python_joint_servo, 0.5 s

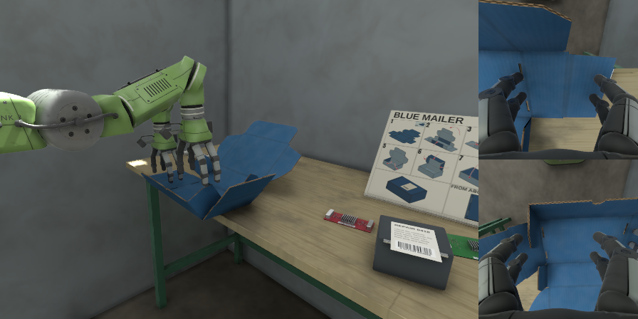R joints -16 -1 76 35 49 -136 -23, 549 -74 915, 6 -1 -100, 2 100 -1, 110, tips 18 -63 147, 18 63 147, -18 63 147, -18 -62 147. L joints -1 6 55 42 44 -125 -45, 581 189 837, 4 0 -100, -1 100 0, 110, tips 18 64 146, 18 -63 147, -18 -63 147, -18 63 146. Torso joints 687. Base. Camera 169 -699 1165, 62 74 -28, 77 -64 1
right.servo_j([-0.273, -0.019, 1.326, 0.617, 0.859, -2.368, -0.395])
right.gripper.move(0.110)
right.move_thumb(0.018, -0.063, 0.147)
right.move_index(0.018, 0.063, 0.147)
right.move_middle(-0.018, 0.063, 0.147)
right.move_ring(-0.018, -0.062, 0.147)
left.servo_j([-0.017, 0.109, 0.959, 0.728, 0.771, -2.187, -0.779])
left.gripper.move(0.110)
left.move_thumb(0.018, 0.064, 0.146)
left.move_index(0.018, -0.063, 0.147)
left.move_middle(-0.018, -0.063, 0.147)
left.move_ring(-0.018, 0.063, 0.146)
torso.move(0.687)
base.move(0.000, 0.000, 0.000)

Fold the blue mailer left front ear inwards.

right.servo_j([-0.286, 0.535, 0.750, 0.412, 0.676, -2.045, -0.600])
right.move_thumb(0.019, -0.062, 0.147)
right.move_ring(-0.018, -0.063, 0.147)
left.servo_j([0.166, -0.074, 1.057, 0.878, 0.781, -2.221, -0.945])
left.gripper.move(0.111)
torso.move(0.684)
